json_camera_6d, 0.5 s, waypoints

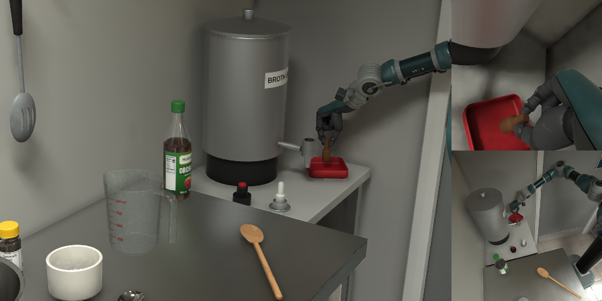R 282 -26 2080, -4 94 34, -72 -27 64, 1, tips 15 36 124, 17 58 125, 6 45 63, -10 43 56, -22 41 51. Base. Camera 776, 3 -94 -35
{"arm": {"position": [0.282, -0.026, 2.080], "rotation": [-0.693, 0.219, -0.687, -0.720, -0.266, 0.641], "gripper": 0.001, "thumb": [0.015, 0.036, 0.124], "index": [0.017, 0.058, 0.125], "middle": [0.006, 0.045, 0.063], "ring": [-0.010, 0.043, 0.056], "little": [-0.022, 0.041, 0.051]}, "base": [0.000, 0.000, 0.000]}

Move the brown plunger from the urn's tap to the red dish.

{"arm": {"position": [0.281, -0.007, 2.087], "rotation": [-0.693, 0.218, -0.687, -0.720, -0.266, 0.641], "gripper": 0.000, "thumb": [0.019, 0.060, 0.113], "index": [0.021, 0.033, 0.113], "middle": [0.006, 0.045, 0.062], "ring": [-0.010, 0.043, 0.056], "little": [-0.021, 0.041, 0.051]}, "base": [0.000, 0.000, 0.000]}
